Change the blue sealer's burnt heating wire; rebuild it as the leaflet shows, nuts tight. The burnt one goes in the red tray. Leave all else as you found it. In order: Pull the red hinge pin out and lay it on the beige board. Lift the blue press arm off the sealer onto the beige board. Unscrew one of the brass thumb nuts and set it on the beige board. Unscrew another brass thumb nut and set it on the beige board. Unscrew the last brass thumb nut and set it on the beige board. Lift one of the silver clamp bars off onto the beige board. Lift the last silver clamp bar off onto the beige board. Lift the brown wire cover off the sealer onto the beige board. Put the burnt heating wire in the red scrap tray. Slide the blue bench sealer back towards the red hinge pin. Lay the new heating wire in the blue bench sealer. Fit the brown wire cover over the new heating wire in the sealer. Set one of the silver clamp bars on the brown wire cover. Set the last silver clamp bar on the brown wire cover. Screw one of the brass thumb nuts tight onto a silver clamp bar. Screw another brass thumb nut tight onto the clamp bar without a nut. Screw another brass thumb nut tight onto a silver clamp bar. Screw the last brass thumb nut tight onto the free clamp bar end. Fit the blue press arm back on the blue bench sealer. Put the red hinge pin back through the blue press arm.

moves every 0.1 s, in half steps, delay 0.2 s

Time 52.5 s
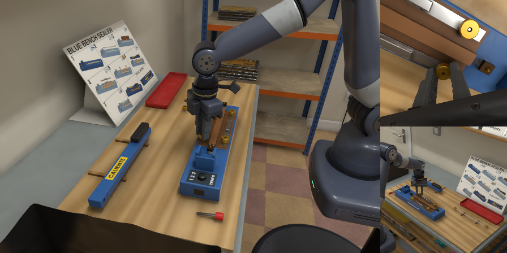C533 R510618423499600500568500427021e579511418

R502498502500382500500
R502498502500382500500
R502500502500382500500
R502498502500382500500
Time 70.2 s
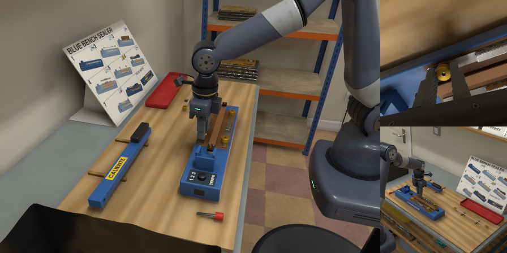C533 R510617423500600500529500596021e579511418

hold
R502482500500512500500
R500466502500532500500
R490468510500564500500
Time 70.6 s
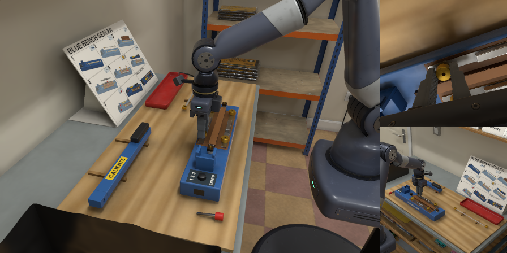C533 R510616423500600500530500595021e580510418

R479480521500594500500
R473494525500608500500
R471502525500610500500
R473510525500610500500
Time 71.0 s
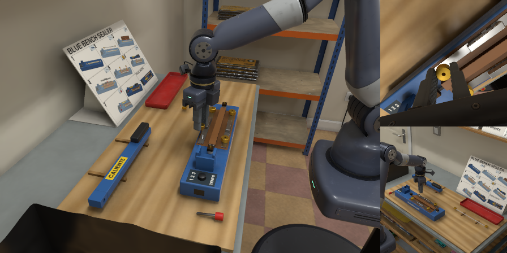C533 R507610426500600500576500565021e579511419

R473514525502608500500
R477522523502610500500
R481528519500612500500
R485532515500610500500
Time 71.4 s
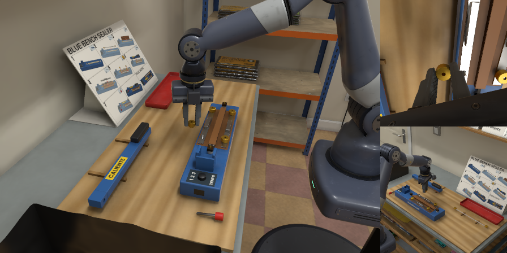C533 R500613431500600500599500488021e573515422

R488534511500608500500
R494536506500610502500
R498536504500608502500
R500538502500604500500
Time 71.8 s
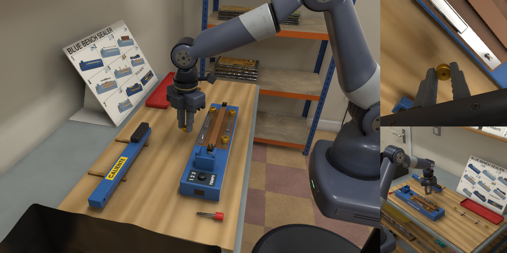C533 R497621434500600500558500418021e568519423

R502538502500592500500
R502534500500556500500
R502526500500520500500
R502514500
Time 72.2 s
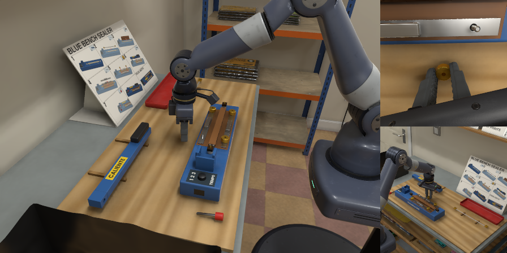C533 R497629434500600500489500401021e564522424

hold
hold
R502502502500500500513
R502500502
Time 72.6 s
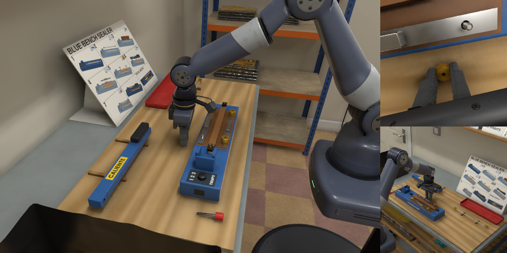C533 R496632434500600500485500401021e563522424

hold
hold
hold
hold
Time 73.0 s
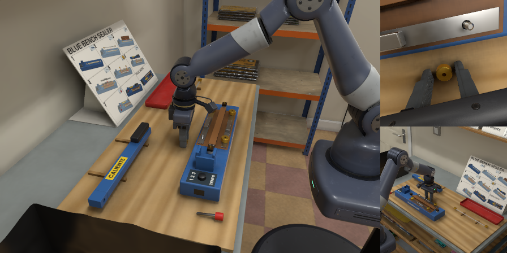C533 R497632434500600500485500401034e563522424

hold
R502476500500510500500
R502456500500528500500
R504444500500562500500
R508442498500596500500
R516444493500608500500
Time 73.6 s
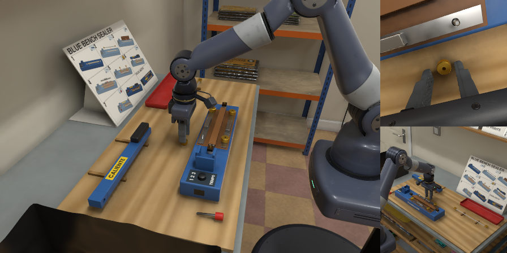C533 R497624434500600500461500408034e566519423

R524448489500612500500
R533456484500614500500
R541464480500614500500
R547476478500612500500
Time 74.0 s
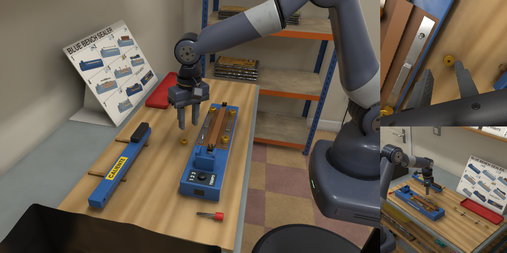C533 R501613432500600500405500468034e574514422

R551484476500614500500
R551488476500612500500
R553492474500612500500
R553494474500614498500
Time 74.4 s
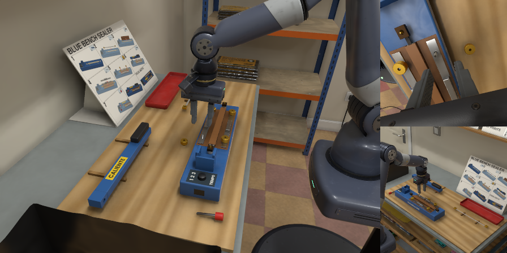C533 R512609426500600500414500550034e584508419

R551494476500608498500
R547494478500580500500
R541494480500548500500
R524496489500522500500
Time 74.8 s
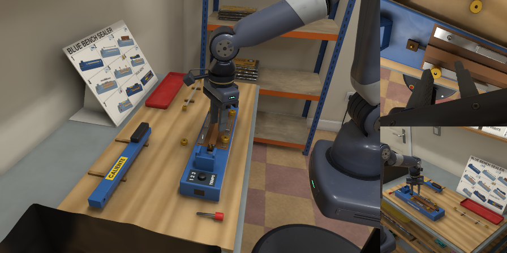C533 R523608421500600500472500596034e594504417

R508498498
hold
hold
R502514500
R502530500
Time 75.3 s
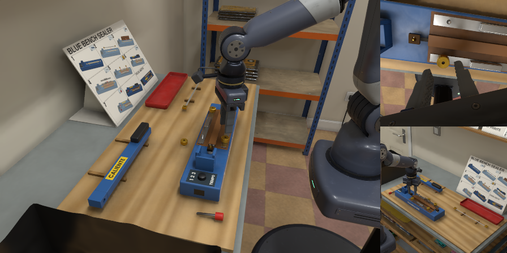C533 R526608419500600500481500598034e596503416

R502534500
R502532500
R502528500
R502522502
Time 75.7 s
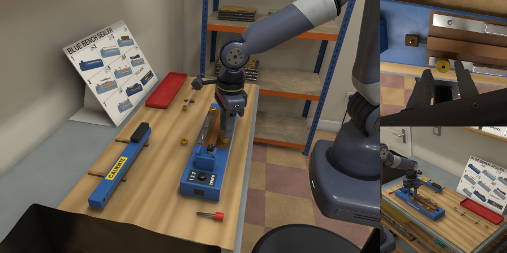C533 R526614419500600500481500598034e592505416

R502510502
hold
hold
R502500500500500500478
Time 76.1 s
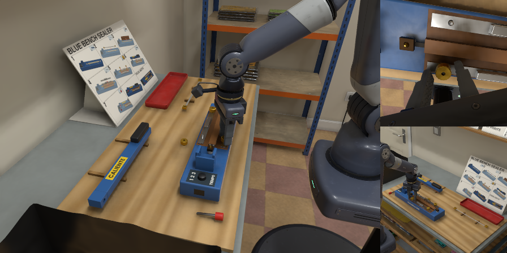C533 R526618419500600500481500598034e591505416

hold
hold
hold
hold
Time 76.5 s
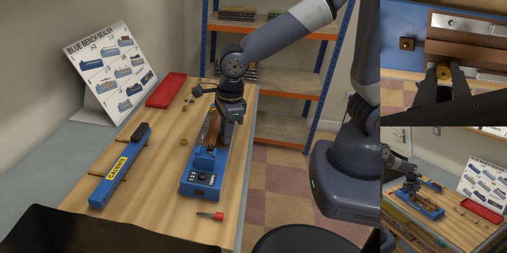C533 R526618419500600500481500598022e591505416

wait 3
R500498500500450500500
R500498500498400500500
R500498500498384500500
R502498500498384500500
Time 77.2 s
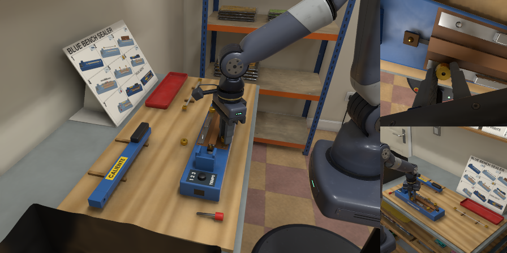C533 R526618419500600500447500585021e590505416

R502498500498384500500
R502498500498384500500
R502498500500382500500
R502498500500380500500
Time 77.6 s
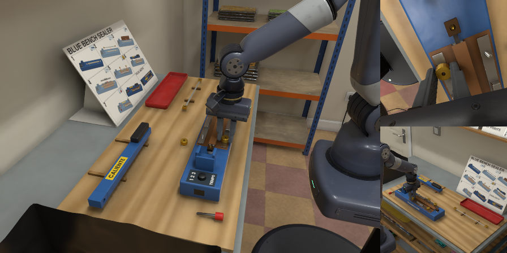C533 R526618419500600500401500513021e591505416

R502498500500382500500
R502498500500382500500
R502498500500382500500
R502498500500384500500
